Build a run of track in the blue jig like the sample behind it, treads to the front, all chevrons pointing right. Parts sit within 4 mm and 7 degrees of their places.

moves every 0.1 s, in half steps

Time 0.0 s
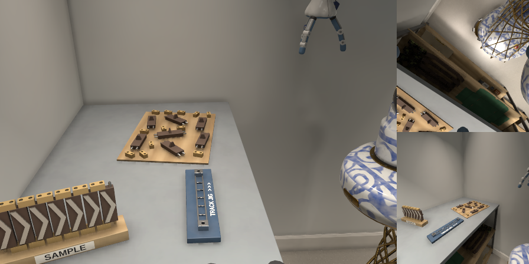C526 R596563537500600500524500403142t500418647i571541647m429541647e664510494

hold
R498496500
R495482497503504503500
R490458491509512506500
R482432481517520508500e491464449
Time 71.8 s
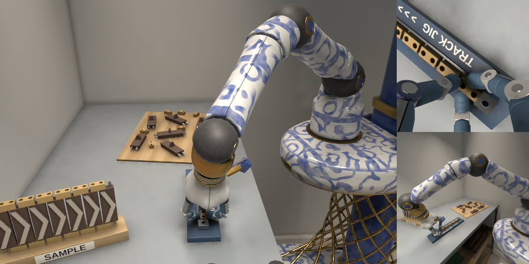C526 R504623404492590543503543410011t500488645i513507646m487506646e550532439

Ri496500499m504499498
Ri499500500m501500500
Rt500499500i501500500m499500500
Rt500498500i501501500m499501500
Rt500497500i502502500m499501500
Rt500497500i503502500m498502500
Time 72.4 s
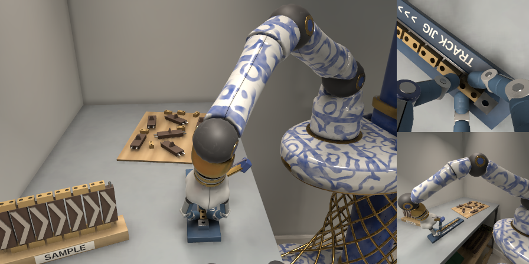C526 R504623404492590543503543410015t500486645i514507645m485507646e550532439

Rt500493501i506504501m495503500
Rt500492501i506505501m495504500
Rt500493501i504503501
Rm498502500
hold
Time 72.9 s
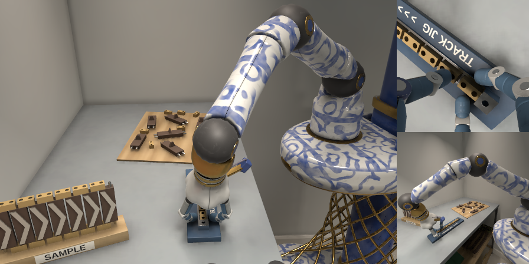C526 R504623404492590543503543410031t500476647i521511647m480512646e550532439

Rt500499500m499501500
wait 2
R500488508t500495500i505503500m495503500
R500476525498502500500t500494500
R499470557494504501500i504503500
R498472588492504500500e505430573
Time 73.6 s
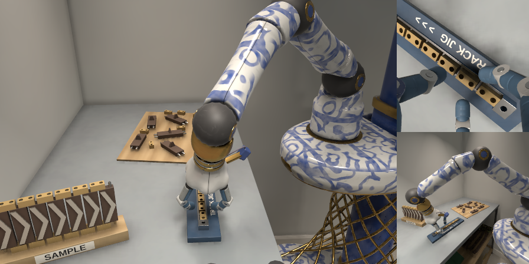C526 R504618413492591540501541409042t500471647i525514647m475514646e551526444

R499478609490504500500e509428584
R500486615490504500500e515434584
R501492617490504498500
R499492617490504498500
R499492617490504498500
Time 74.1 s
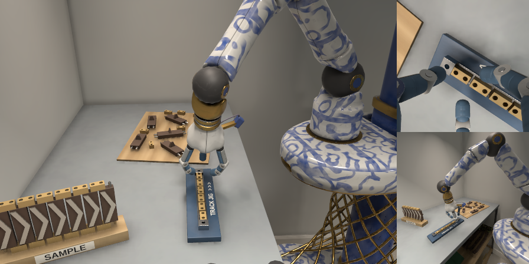C526 R504615443493595531498531405043t500470647i526515647m474515646e555509466

R499492617490506498500
R499494617490506500500
R499494617490504500500
R499492619490504498500
R499492619490504498500
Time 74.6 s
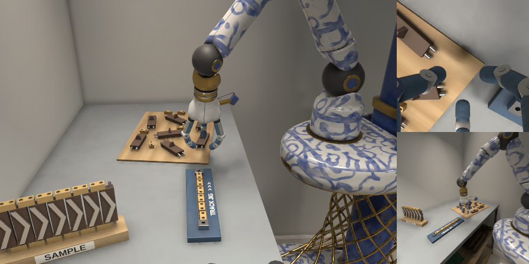C526 R504614475496597522495522402043t500470647i526515647m474515646e563500483

R499494617490504498500
R499494617490506498500
R499494619490506498500
R499494619490504500500
R499494617490504500500
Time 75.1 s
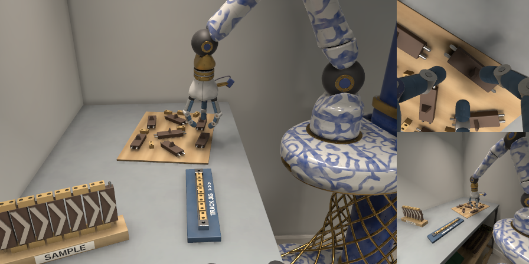C526 R504612506497599512491511401043t500470647i526515647m474515646e568498496

R499494617490504498500
R499494617490504498500
R499498617490504498500
R499504611492504498500
R499512600492504498500
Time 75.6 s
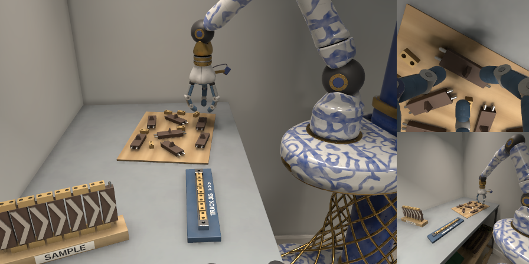C526 R504612536500600502487502401043t500470647i526515647m474515646e566501510

R500520570
R500524537498502501500
R500516510
hold
hold
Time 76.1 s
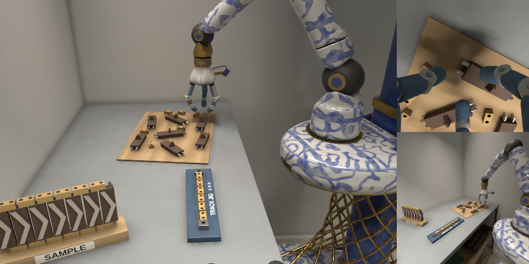C526 R504616543500600500486500401043t500470647i526515647m474515646e564504517

R500500500
R500502500
R502512500
R502524500500500498500
R501534502
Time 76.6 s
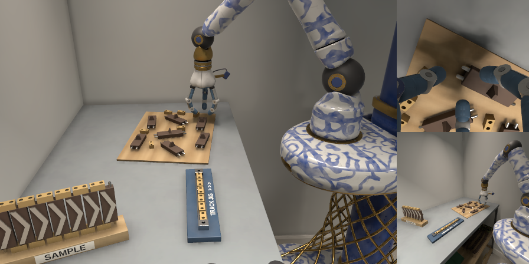C526 R505620543500600500486501401043t500470647i526515647m474515646e562505517

R501536502
R502528500
R500518498
hold
R500502500
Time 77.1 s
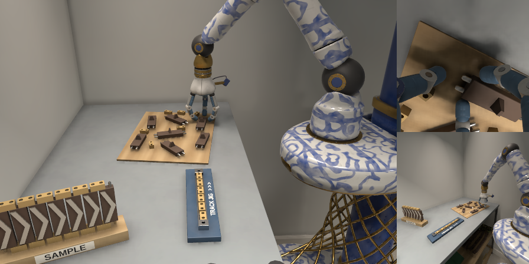C526 R505625543500600501486501401043t500470647i526515647m474515646e560508519

hold
Rt500505500i495497500m504498500
hold
Rt500505500i495497500m504498500
Rt500502499i497498499
Rt500502499i496498498m503498499
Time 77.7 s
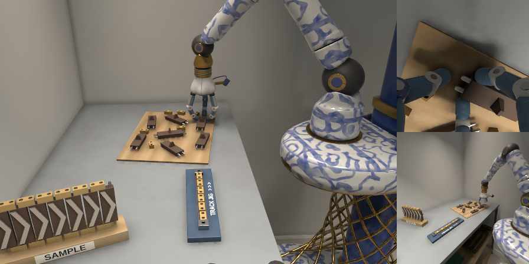C526 R505625543500600501486501401033t500476646i521512647m478513647e560508519

Rt500503499i496498498m504498498
Rt500502500m504498499
hold
hold
hold
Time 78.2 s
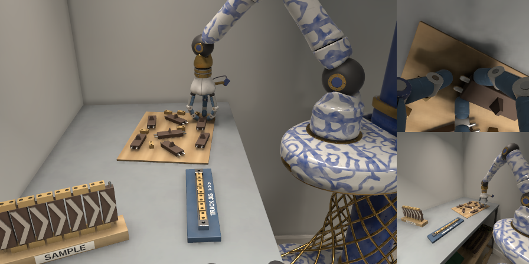C526 R505625543500600501486501401030t500478646i521511646m479511646e560508519

R500482500496500501500
R500462498494500501500
R499436494489500502500
R499414487483500502500
R499406479474500504500
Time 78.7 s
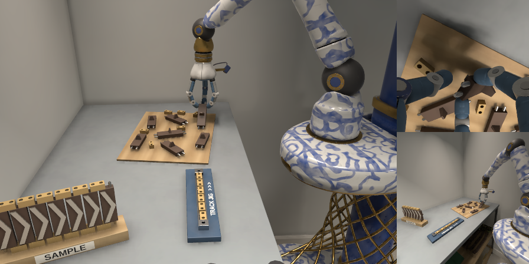C526 R505610541499600491486490401030t500478646i521511646m479511646e566504518

R496410474470500503500
R495430478475500502500t500499501i499501501m502501500
R497454485481500502500
R498478491
R499492498m503500500
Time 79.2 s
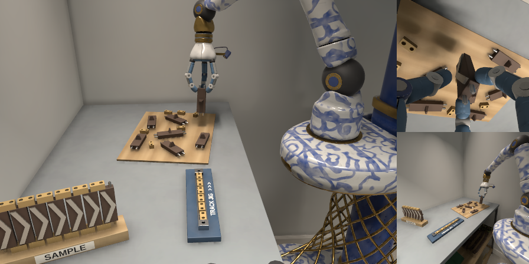C526 R504597536496597475486475404032t500477647i521512647m479512647e571501518

R500498500498500500500
Ri497500499
R500500500m503499499
hold
Ri497500499m504499499
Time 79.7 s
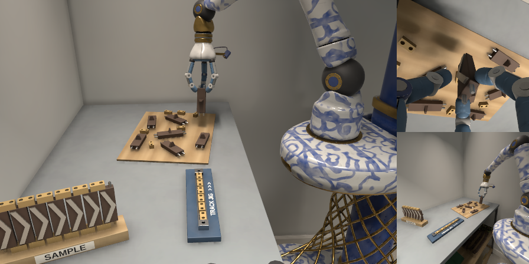C526 R504597536497597474486474404032t500477647i521512647m479512647e571502519

Ri496500499
hold
Rm504499498
Ri496500498
hold
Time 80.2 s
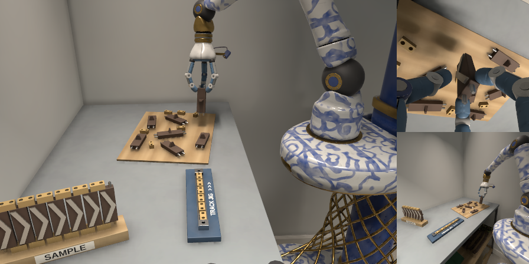C526 R504597536497597474486474404031t500477647i521512647m479511647e571502519

Ri495500498
hold
Rt500502500i497500499m503500499
R502490492500502500500t500502499i497498499m504499499
R500478482500506498500t500505498i493496497m508496497
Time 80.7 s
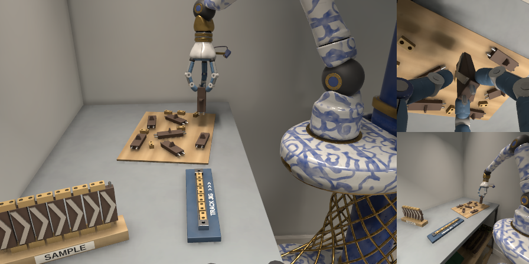C526 R504595535496597474485474405030t500479646i521511647m479511647e572501518

R501474451503514497500t500508497i489494495m512494495
R501478418503522495500t500507497i488494495m512494495
R502486396504530493500
R502492387504532493500i489497496
R502498385504534493500
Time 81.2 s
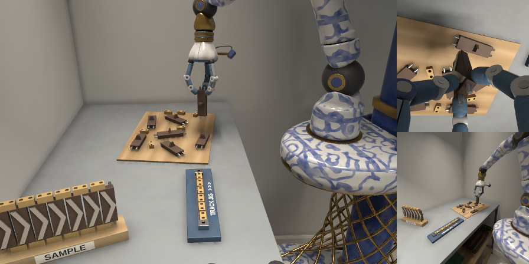C526 R504592511496598479462479410022t500486643i521507646m480507646e577496506

R501500383504534493500
R501500383504534493500
R500500385504534493500
R502500385504534493500
R502500385503534495500
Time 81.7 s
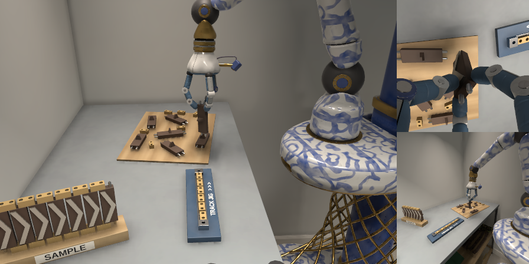C526 R504592480497599485434486426021t500486643i521507646m480507646e579494495

R502500385503534495500
R502500385503534495500
R500500385503534497500
R503500384503534497500
R503500384503536497500
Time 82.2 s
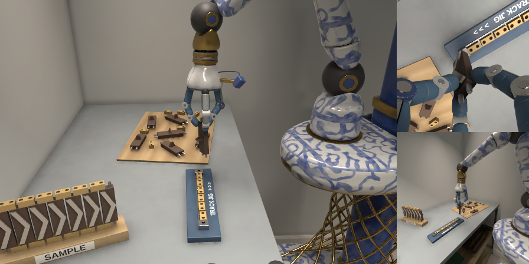C526 R505592450497599490414492449021t500486643i521507646m480507646e574495488

R502502385503536497500
R500502385503534497500
R502500385503534497500
R502502385502536499500
R502504385504536499500e460534441
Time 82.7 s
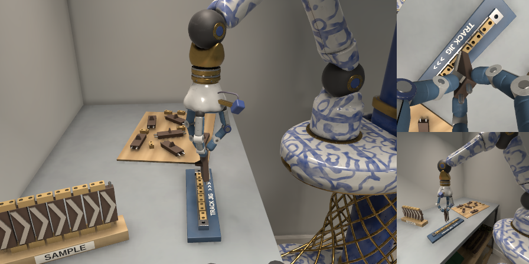C526 R505593419497600495402496479021t500486643i521507646m480507646e564501474

R501510389504532499500
R501516398502530500500
R501522426502522500500
R501524461500512500500
R499518487
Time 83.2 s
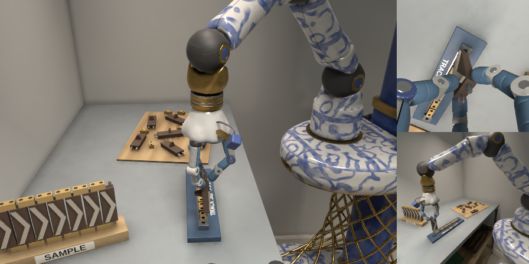C526 R505598399497600499400497499021t500486643i521507646m480507646e556510460

R500506498498502501500
hold
hold
R498504500503496505500
R498508500504492509500
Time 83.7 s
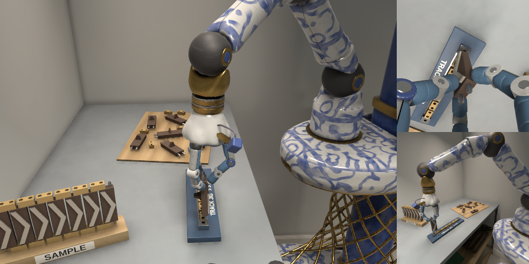C526 R504599399495600499400495497021t500486643i521507646m480507646e557510459

R499510498502494509500
R500510500501498504500
R500508502
hold
hold
hold
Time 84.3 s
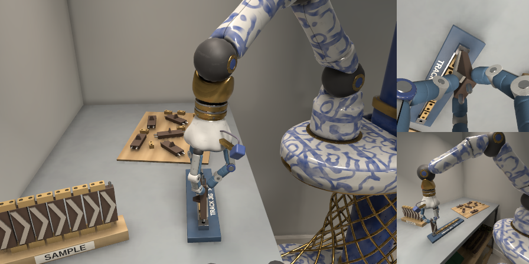C526 R504601399492600500400492495021t500486643i521507646m480507646e557510459

R500500500
R500502500
R500506500
R500508500
R500512500
R500516500
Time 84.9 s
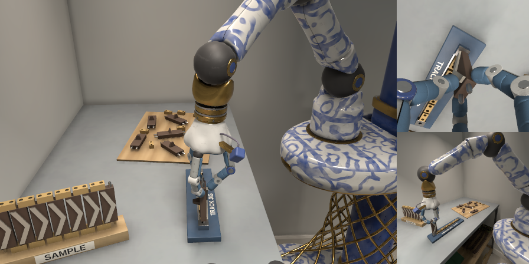C526 R504603399492600500400492496021t500486643i521507646m480507646e557511458

hold
R500504502
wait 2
Ri491499497m508499497
Ri497500499m503500499
Rt500499500i501500500m499500500
Rt500498500i501501500m499501500
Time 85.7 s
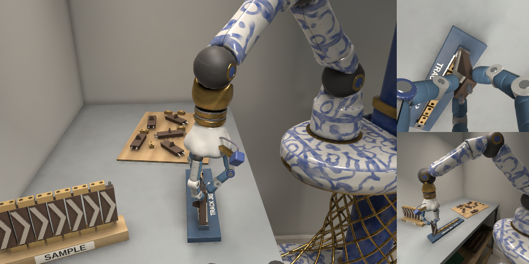C526 R504604399492600500400492495023t500486643i522508646m479507646e556511458

Rt500497500i501501500m499501500
Rt500497500i502501500m498502500
Rt500493501i505504500m495504500
Rt500491502i504505500m496505500
Rt500491503i501504501
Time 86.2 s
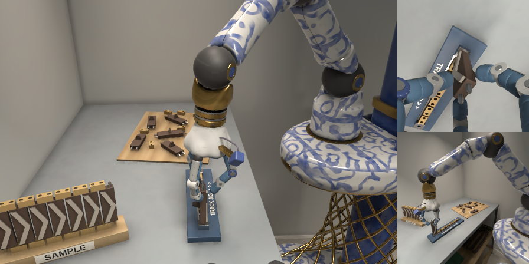C526 R504604399492600500400492495035t500478644i526511646m475511646e556511458

Ri499503501m500503501
Rt500496501
Rm500502500
Rm500501500
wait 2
R500482500t500499501i501501500m499501500
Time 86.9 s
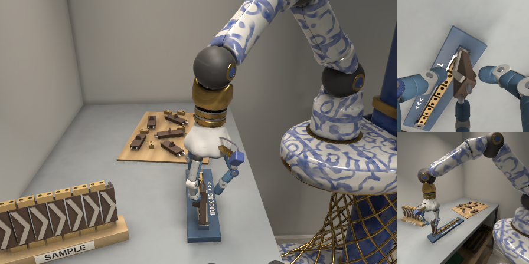C526 R504604399492600500400492495042t500471646i525514647m475514647e556511458

R499462504500498500500
R497446520502492500500t500499500
R491442539502484499500
R484468568503472497500
R481500592503460497500
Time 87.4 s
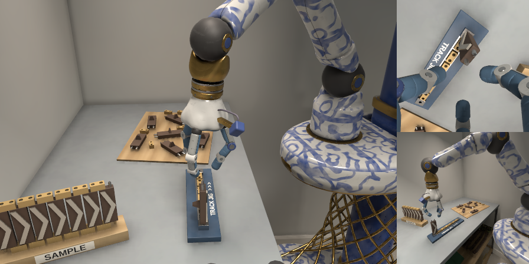C526 R502593408492600500402493483044t500470646i526515647m474515647e559506465

R479522608503454497500
R477528614503452497500
R477528616503450497500
R477528618503450497500
R477530618503450497500
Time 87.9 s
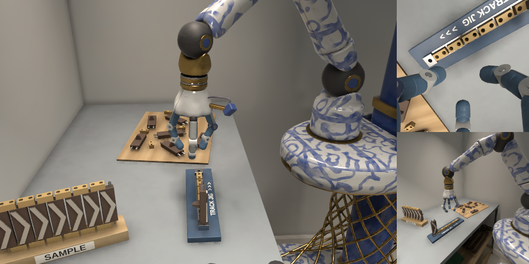C526 R497600438495600499418496442044t500470646i526515647m474515647e560502480

R475530617503450497500
R475528617503450497500e484506558
R477530616503450497500
R478534612503452497500
R481538598502456499500
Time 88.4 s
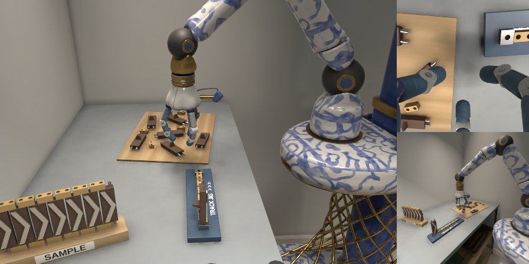C526 R491609469499600500452499412044t500470646i526515647m474515647e556504495

R487540565500472498500
R495536532500486498500
R498522508
hold
R500500500
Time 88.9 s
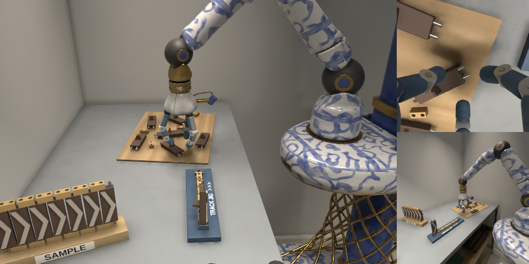C526 R489616478500600500465500406044t500470646i526515647m474515647e552507500

hold
R500502500
R499512498
R495526497500500502500
R495536497
R499538498
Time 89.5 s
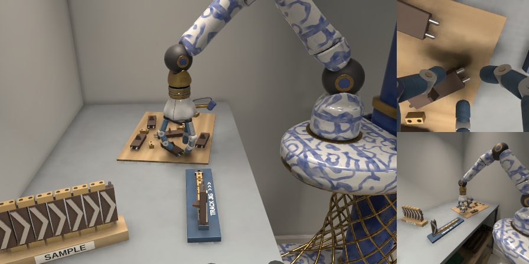C526 R488621477500600500465500406044t500470646i526515647m474515647e549509499

R499528498
R500518500
hold
R500502500
R500500500
Rt500504500i495497500m504497500
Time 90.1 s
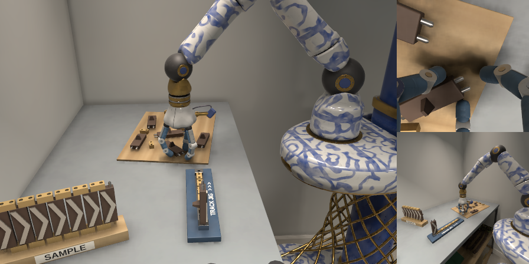C526 R488626477500600500465500406044t500470646i526515647m474515647e547511499

hold
Rt500504500i495497500m504497500
Rt500501500i498499499m502499499
Rt500503499i496498498m504498498
Rm504498499
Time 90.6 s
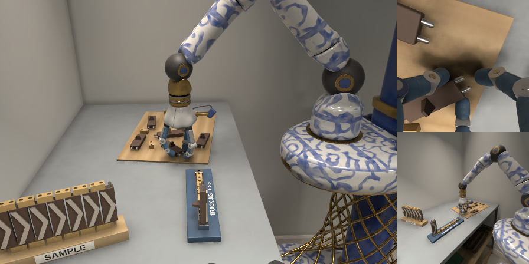C526 R488626477499600500465500406033t500475646i520511646m479512646e547511499

hold
hold
R500482500502502500500m502498499
R498462501505502503500
R495436505509500506500
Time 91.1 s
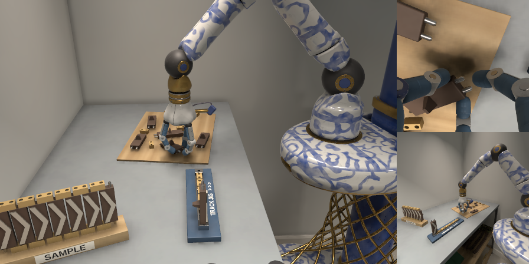C526 R488622477499600502464501407030t500475646i518510645m480512646e549509498

R491414510514500509500
R488406516519500515500
R483410519523500518500
R486430517519500515500
R489452514514500511500
